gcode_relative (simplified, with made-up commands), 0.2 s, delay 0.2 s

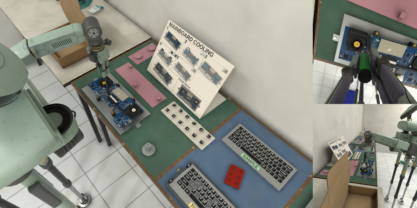R 541 260 145, 0 1 -100, 32 -95 -1, 20. Base. Camera 223 -519 974, 38 45 -81, 77 -64 0

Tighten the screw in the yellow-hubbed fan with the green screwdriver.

G91 G1 X0.0 Y-1.1 Z0.0 A0.0 B0.0 C-25.0 S0.0
